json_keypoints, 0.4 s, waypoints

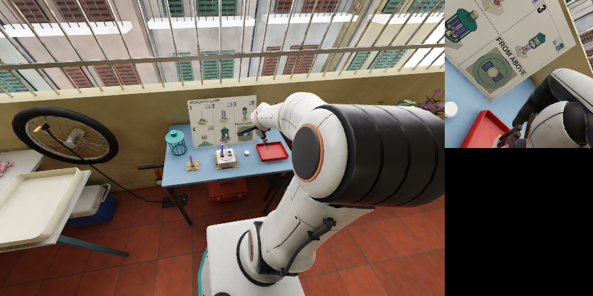R 564 -171 1031, -4 -39 -92, 100 -8 -1, 6, tips 19 47 176, 22 85 178, 9 64 89, -14 61 79, -31 59 72. Base. Head -9 49. Camera 18 144 1615, 65 -10 -75, -15 -99 0
{"arm": {"points": [569.3, -123.8, 1141.1, 551.0, -169.8, 1031.0, 576.9, -171.9, 1030.7], "thumb": [19.5, 46.7, 175.9], "index": [22.1, 84.5, 178.3], "middle": [9.5, 63.5, 89.4], "ring": [-14.1, 60.6, 79.2], "little": [-31.2, 59.4, 71.8]}, "base": [0.0, 0.0, 0.000], "head": [-0.151, 0.851]}

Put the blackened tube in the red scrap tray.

{"arm": {"points": [576.8, -193.7, 1107.3, 558.9, -261.0, 1009.0, 578.8, -263.4, 1009.1], "thumb": [23.8, 72.0, 167.6], "index": [26.9, 57.1, 167.6], "middle": [9.4, 62.9, 90.0], "ring": [-14.6, 60.3, 79.6], "little": [-30.5, 59.0, 72.3]}, "head": [-0.152, 0.850]}
